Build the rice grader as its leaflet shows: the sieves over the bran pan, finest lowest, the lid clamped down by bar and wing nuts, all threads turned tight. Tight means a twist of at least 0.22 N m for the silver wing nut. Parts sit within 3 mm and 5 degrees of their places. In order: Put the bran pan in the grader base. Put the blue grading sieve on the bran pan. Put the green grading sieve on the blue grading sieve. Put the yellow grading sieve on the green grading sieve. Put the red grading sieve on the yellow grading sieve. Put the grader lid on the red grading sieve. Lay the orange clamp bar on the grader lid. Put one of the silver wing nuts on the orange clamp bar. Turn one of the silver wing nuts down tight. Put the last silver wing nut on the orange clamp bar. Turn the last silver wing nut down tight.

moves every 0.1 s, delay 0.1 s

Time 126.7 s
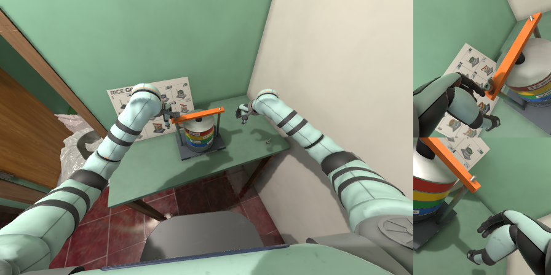C552 R541624376499600500469500595035t512516604i518564605m504564605e595592298 L459606359500600500502500400029t513491605i514436605m505464562e415600288 E495549

L514500513500497500500i499494500
L521499504501498500500i499493500
L521498494501498500500i500494500
L517498484500498500500i500496500
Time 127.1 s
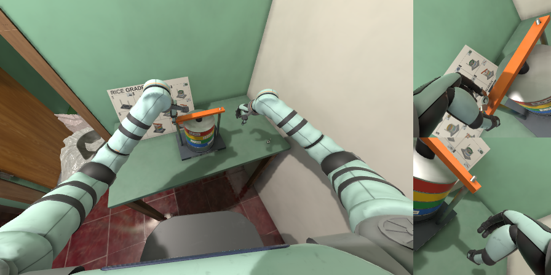C552 R541624376499600500469500595035t512516604i518564605m504564605e595592297 L466607362500600500506500400031t513491605i512431605m505464562e420597292 E495549

L509498479500498500500i501499500
L499499478500498500500
L490499482500498500500i502504500
L482499489500498500500i501507500
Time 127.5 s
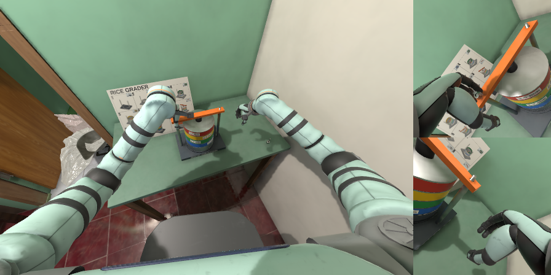C552 R541624376499600500469500595035t512516604i518564605m504564605e595592297 L468607355500600500509500400035t513491605i512424605m505464562e423601289 E495549

L479499498500497500500i500508500
L480499508500497500500i499507500
L487499516500497500500
L496499520500497500500i499500500
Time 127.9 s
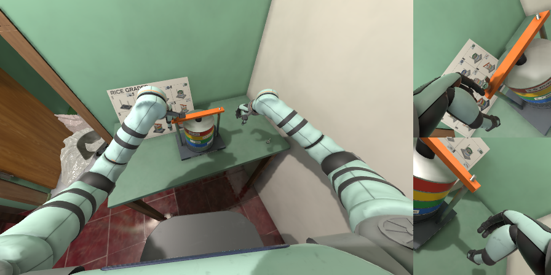C552 R541624376499600500469500595035t512516604i518564605m504564605e595592297 L460607356500600500512500401029t513491605i514435605m505464562e419602288 E495549

L506499518500497500500i498497501
L516500513500498500500i499495501
L521499504500498500500i499494500
L521498493500498500500i500495500
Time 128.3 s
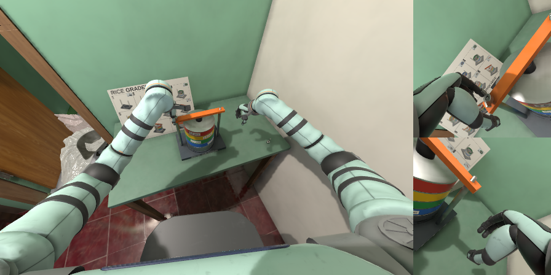C552 R541624376499600500469500595035t512516604i518564605m504564605e596592297 L465607363500600499516499401030t513491605i512433606m505464562e423598292 E495549

L516498484501498500500i501497500
L508498479501498500500e504509493
L498498478500498500500
L488499482500498500500i502505500
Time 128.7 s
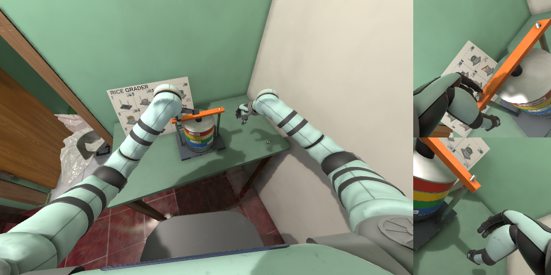C552 R541624376499600500469500595035t512516604i518564605m504564605e595592297 L470607357500600500520500402034t513491605i512425605m505464562e427601290 E495549

L482499490500498500500i501506500
L479499499499497500500i500507500
L481499509499497500500i499505500
L487499517500497500500
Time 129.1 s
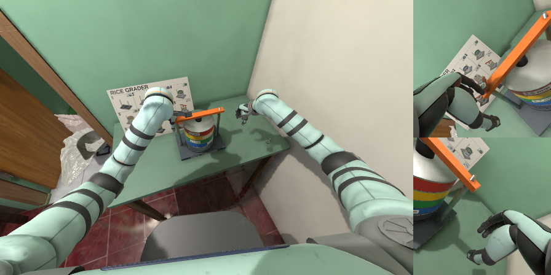C552 R541624376499600500469500595035t512516604i518564605m504564605e595592297 L463607355500600500523500403030t513491605i514433606m505464562e424604287 E495549

L497500519500497500500i498499500
L507500518500497500500i498496500
L515499512i499494500
L521499503501498500500i500494500
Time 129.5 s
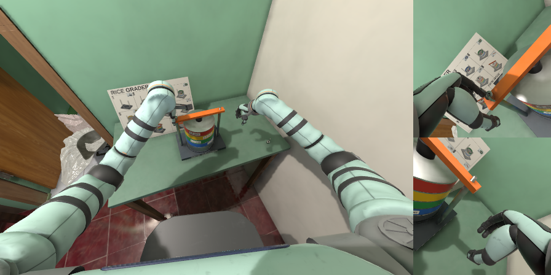C552 R541624376499600500469500595035t512516604i518564605m504564605e596592297 L464607363500600499527499404030t513491605i512434605m505464562e427599292 E495549

L521498493501498500500i500495500e511498503
L516498484500498500500i501497500e503500501
L507498479500498500500e499504496
L497498478500498500500i502503500e498510491
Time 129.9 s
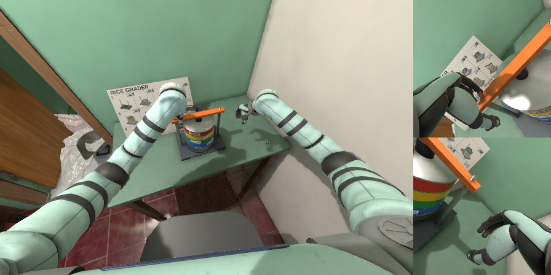C552 R541624376499600500469500595035t512516604i518564605m504564605e595592297 L470607358500600500531500405034t513491605i512424605m505464562e429600292 E495549

L488498483500498500500i501506500
L481499491500498500500i500508500
L479499500500497500500i499507500
L481499510499497500500i499504500
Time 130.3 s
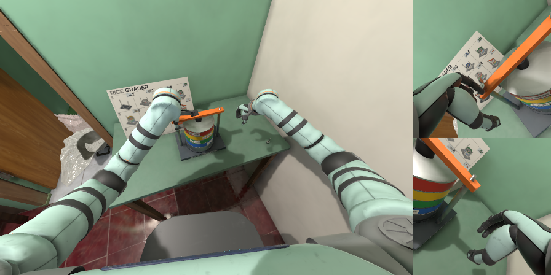C552 R541624376499600500469500595035t512516604i518564605m504564605e595592297 L465607354500600500533500406031t513491605i514431605m505464562e427603289 E495549

L488499517499497500500i499501500
L498500520500497500500i499498500
L508500518i499496500
L517499512500498500500i499494500
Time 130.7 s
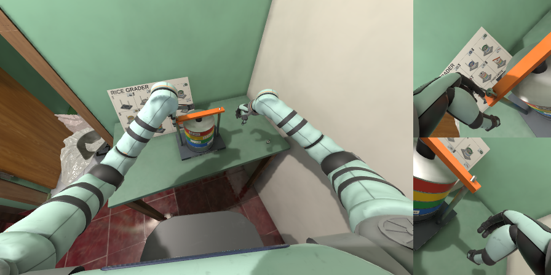C552 R541624376499600500469500595035t512516604i518564605m504564605e595592298 L463608362500600499537500407029t513491605i513436605m505464562e425600292 E495549

L517498505i500494500
L509498501501499500500i500495500
Li501498500
L500498498
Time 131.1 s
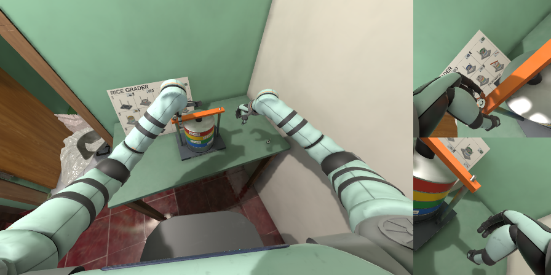C552 R541624376499600500469500595035t512516604i518564605m504564605e595592297 L468608364500600500539500408032t513491605i511428605m505464562e430597294 E495549

hold
Li501502501
Li501503501
L499498498
Li501504500
Li501504500
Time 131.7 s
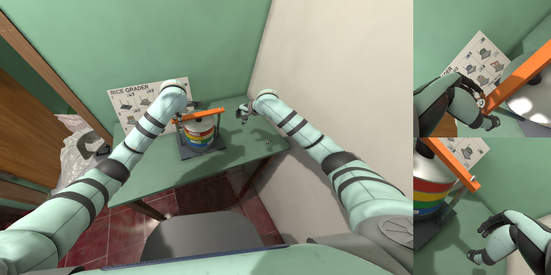C552 R541624376499600500469500595035t512516604i518564605m504564605e595592297 L468608364500600500539500408033t513491605i512428606m505464562e430597294 E495549

Li501505500
hold
L499499499t500498500i501501500
L493501502t500496500i500499500
L487502505
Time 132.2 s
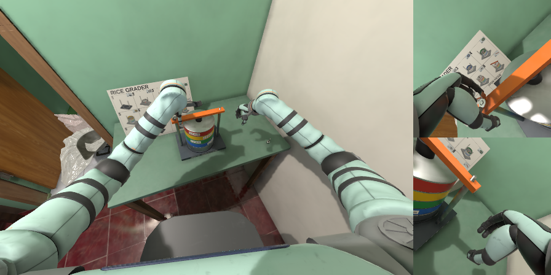C552 R541624376499600500469500595035t512516604i518564605m504564605e595592297 L467608364500600500539500408032t513491605i513429606m505464562e430597294 E495549

L489502504t500496500e488495502
Lt500496500
hold
Lt500497499i500504500
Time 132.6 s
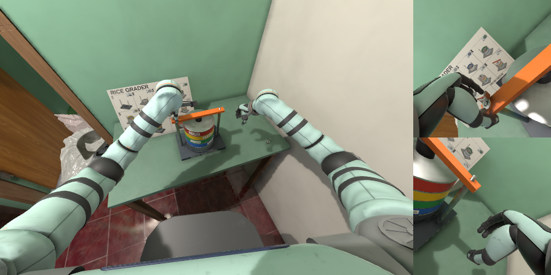C552 R541624376499600500469500595035t512516604i518564605m504564605e595592297 L464609366500600500539500408028t513487605i513428606m505464562e426596295 E495549

Lt501488498i501514499m500500498
L500498499t500496500i500504500m500499500
Lt499497500i499504500
Lt499499501i499504500m500500501
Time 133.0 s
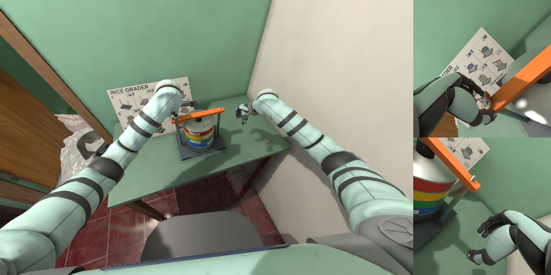C552 R541624376499600500469500595035t512516604i518564605m504564605e595592297 L464609366500600500539500408016t514479604i513437605m505464561e426596295 E495549

Lt499498500
Lt500497500i500506500
Lt500496500i500505500
Lt500496500i500505500
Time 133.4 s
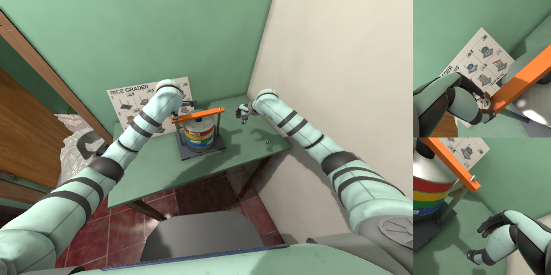C552 R541624376499600500469500595035t512516604i518564605m504564605e595592297 L464609366500600500539500408013t513478604i513440605m505464562e426596295 E495549

Li500506500
Lt500496500i501506500
Lt500496500i501506500
Lt500497499i501505499
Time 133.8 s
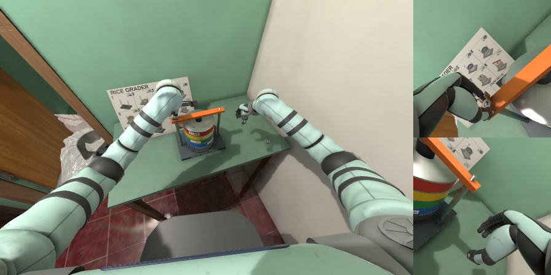C552 R541624376499600500469500595035t512516604i518564605m504564605e595592297 L464609366500600500539500408007t513475605i513446606m505464562e426596295 E495549

Lt501489496i502512496m500500498
Lt502481493i503519492m500500497
Lt502479492i503521491
L499498498500503500500t502479492m500500497
L499498498500516499500t502476490i503522490m500500497
L498498498500530499500t503474488i505525488
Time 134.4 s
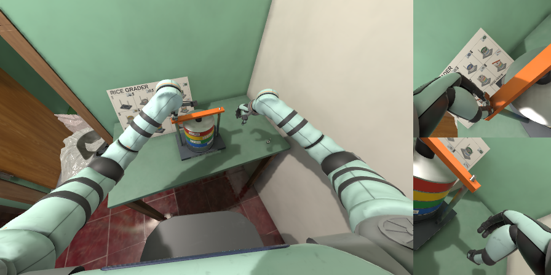C552 R541624376499600500469500595035t512516604i518564605m504564605e595592297 L464609366500600500537500407003t513472604i513449605m505463559e425596294 E495549

L498498498500536500500t503473488i505526487m500500497
L499498499500537500500
L498498499500537499500m500500497
L499498499500537499500
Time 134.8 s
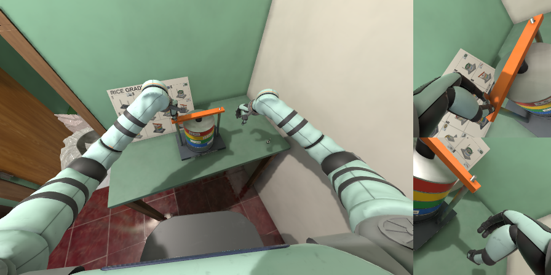C552 R541624376499600500469500595035t512516604i518564605m504564605e595592297 L464609366499600500482500402002t517471604i513449605m506463556e412592292 E495549

L499498499500537499500t498474488
L500498499500537499500i505526487m500499499
L500498498500537500500
L500498498500537500500t494477490i505524489m500499499e508492509
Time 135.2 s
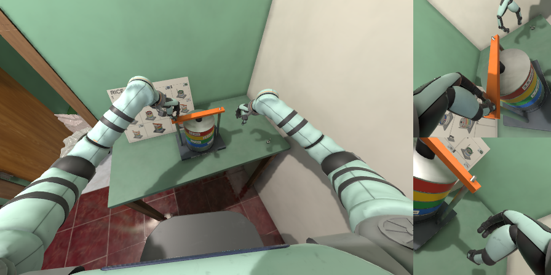C552 R541624376499600500469500595035t512516604i518564605m504564605e596592297 L464609366500600500437500422002t519471604i513449605m506463554e409590293 E495549

L500498498500537499500t493476489i505526488
L501498498500537499500t492475488i505527486
L501498498500538500500
L501498497500538501500
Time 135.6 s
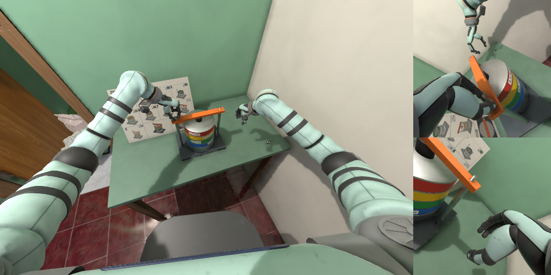C552 R541624375499600500469500595035t512516604i518564605m504564605e596592296 L464609366501600500406500467002t522470604i513449605m506462553e412585297 E495549

L501498496501538500500t488476488
L501497496501535500500
L500497495501522501500t484476488i505527486
L499497494501507501500t491475488i505526487
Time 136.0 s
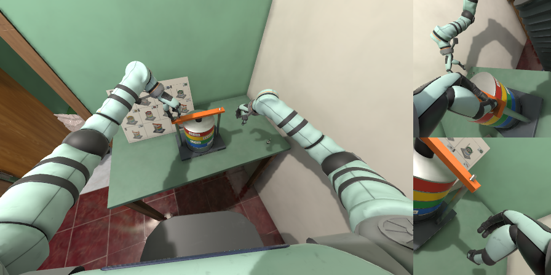C552 R541624375499600500469500595035t512516604i518564605m504564605e596592296 L464609366501600499402501520001t526469603i513450604m506462553e422576304 E495549

L499497494501492501500
L498497494501480501500
L498497495501475500500
L499498496500475500500t494482492i504520491
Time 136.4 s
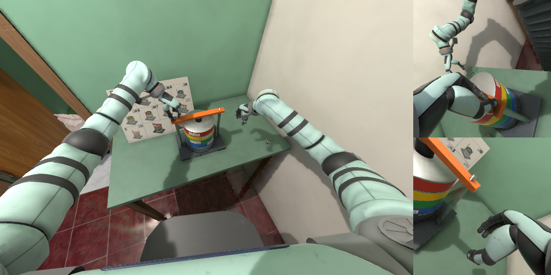C552 R541624375499600500469500595035t512516604i518564605m504564605e596592296 L464609365500600500401500510000t526468603i513450605m506462553e419578302 E495549

L499498497500484500500t498494498i501508497
Lt502501500i500501500
L500498498t503502500i500500499
Lt502502500i500499500
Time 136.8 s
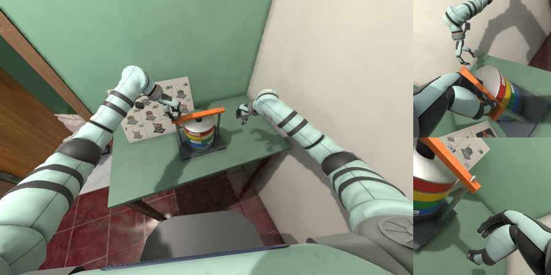C552 R542624375499600500469500595035t512516604i518564605m504564605e596592297 L464609366501600500401501487001t524469603i513449605m506462553e415582300 E495549

Lt501502499i500499499
Lt498507500i500495500m500500501
Lt493508501i500493500m500500503
Lt490507502i500492501m500501504
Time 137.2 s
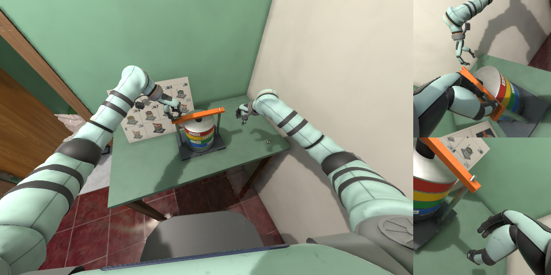C552 R541624376499600500469500595035t512516604i518564605m504564605e595592297 L464609366501600500401501487007t525474603i513445605m506462553e414582300 E495549

Lt490504501i500493500m500502506
L500498499t493505500i500496500m500501506
L499493499t496506500i500497500m500500505
L499487499
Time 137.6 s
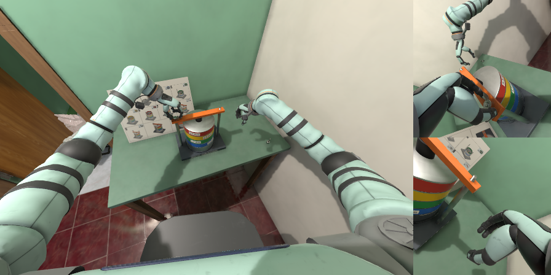C552 R541624376499600500469500595035t512516604i518564605m504564605e595592297 L464609366500600500401500487015t515479604i513438605m506464559e414582300 E495549

L500484499
L500484498t499502500
L500490498
hold
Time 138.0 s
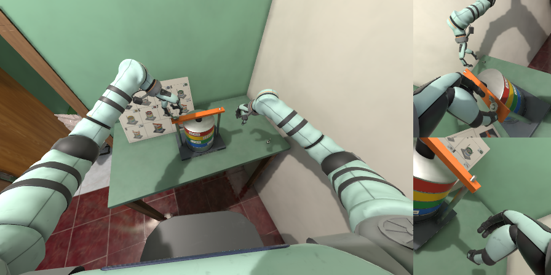C552 R541624376499600500469500595035t512516604i518564605m504564605e595592297 L464603366500600500401500487021t514484604i513437605m506463562e414579301 E495549

L499498499
Lm500500501
hold
Rt500497501i499504501m500497499
Rt500489501i498512501m500484489
Rt501481500i497519500m501477476
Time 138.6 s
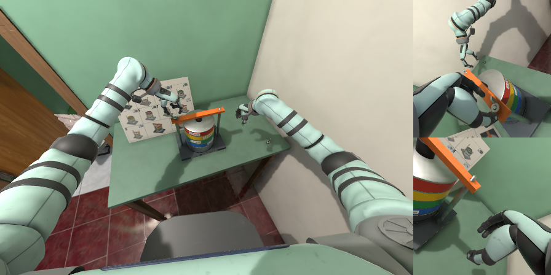C552 R541624376499600500469500595037t512514605i517566606m504562604e595592297 L464602366500600500401500487022t513485604i513437605m506463563e414578301 E495549

Rt501479499i496518499m502477463
Rt501483498i497513498m502489470
Rt500490498i498508498m501496481
Rm500499493
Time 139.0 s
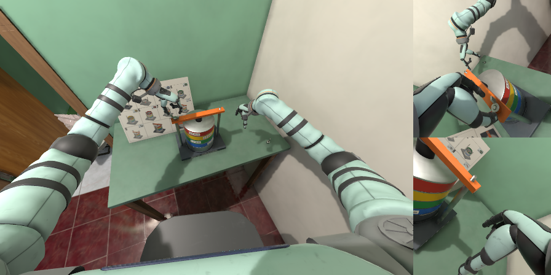C552 R541624376499600500469500595057t513492604i514586605m505537567e595592297 L464602366500600500401500487022t513485604i513437605m506463563e414579301 E495549

Rm500499497
R501498499t500506501i500497501 L500498498
R505494499t500512501i500491501 L497494494501499500500
R512493498t500516501i500488501 L493491489502497499500
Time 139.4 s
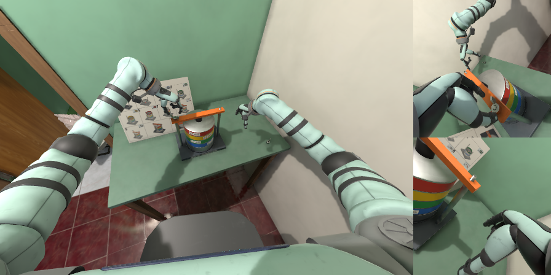C552 R542623376499600500469500595057t513493604i513587605m505536563e595592297 L464602365500600500401500486022t513485604i513437605m506463563e414579301 E495549

R525501497t500513500i500488500 L486495479504495497500e478518481
R536513497500501499500t500512500i500489500 L480501469506493495500e470529468
R541520498t500507500i500488500 L476506463508490494500
R544524498501501500500i500497500 L475509462509489493500
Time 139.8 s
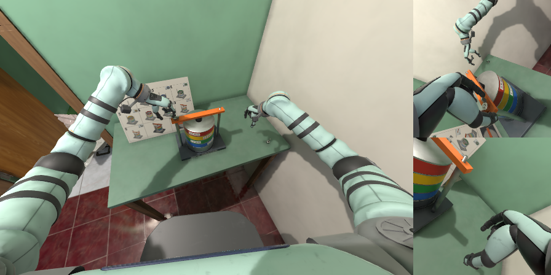C552 R554627375500600500470500595033t513509604i513572605m505536563e601591293 L457601356505600509403507477022t513485604i513436605m506463563e403586292 E495549

R545526498501501500500t500508500i500496500m500500499 L475510462509488493500
R546526498t500501500 L476510463509488493500e482532443
R545527498500501499500t500503500i500495500 L476510463510489493500e489531440
R544527498t500504499i500493499 L476510462510489493500e494529437
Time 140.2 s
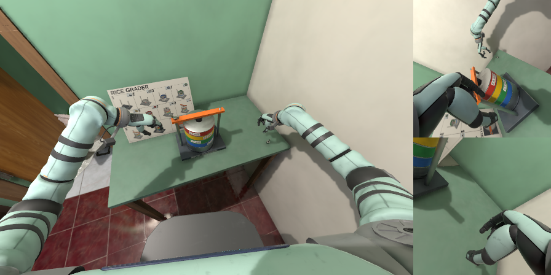C552 R577641375500600500471500596025t513514605i513566605m505536562e608592284 L445606338513595528411524461022t513485604i513436605m506463563e390604262 E495549

R538529498500501500500t501514498i501485498m500500498 L476510463508489494500e499524438
R530530498t500502500i500497500m500500501 L478509467507491495500e504518443
R518526499501501499500t500497501i500504501m500500501 L483507475504494497500e505511458
R508519500i499508501 L489504483502497498500
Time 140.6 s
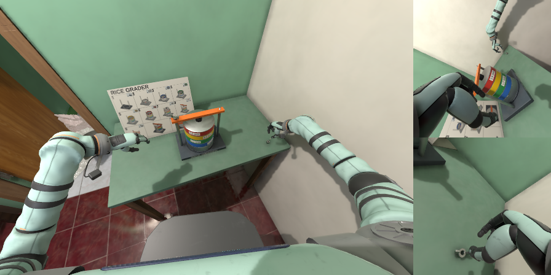C552 R590652375500600500472500596013t513521604i514557605m505536561e608594282 L437610326516591539419534453022t513485604i513436605m506463563e390611242 E495549

R502510500 L494502491
Rt500498500
R500499499
hold
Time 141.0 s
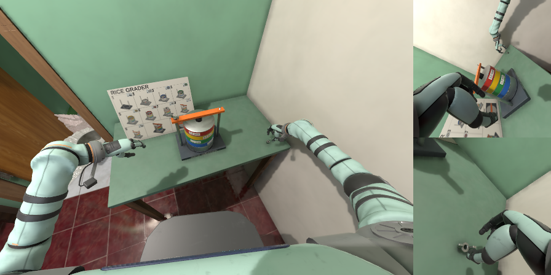C552 R591656375500600500472500596022t513515605i513564605m505536562e607596282 L435611323516590540420536452022t513485604i513436605m506463563e391612234 E495549

R500499499
R499505499
R499512499
R499515499499500500500
R500515500
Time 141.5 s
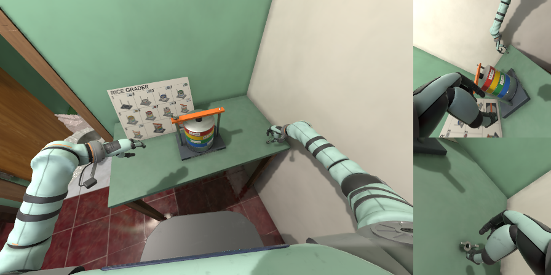C552 R591660375500600500472500596023t513515605i513564605m505536562e605597282 L435611323516590540420536452022t513485604i513436605m506463563e391612234 E495549

R500512499
R499509499
R500506499
R500503499
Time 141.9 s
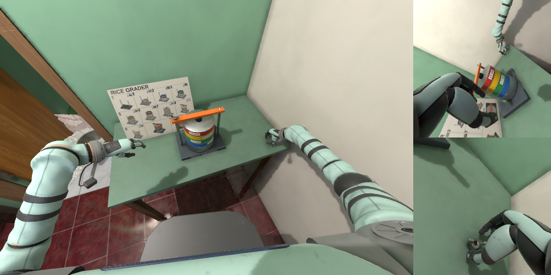C552 R591666375500600500472501596023t513515605i513564605m505536562e602599284 L435611323516590540420536452022t513485604i513436605m506463563e391612234 E495549

R500501499
hold
hold
R500498499
R500497499t500504500i500497500
